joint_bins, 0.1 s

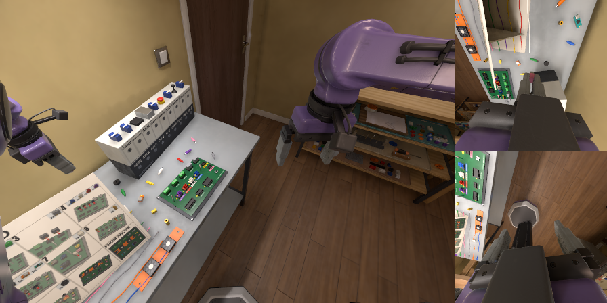R joints 163 44 45 117 -10 -104 83, 382 -186 1241, 0 0 -100, 0 -100 0, 94. L joints 144 -7 -45 98 59 -75 102, 469 454 1130, 7 -6 -100, 69 72 0, 9. Torso joints 829. Base. Camera 129 -4 1544, 68 -3 -74, -5 -100 0

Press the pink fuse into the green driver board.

128 128 128 128 128 128 128 255 126 124 135 122 131 122 129 0 128 128 128 128
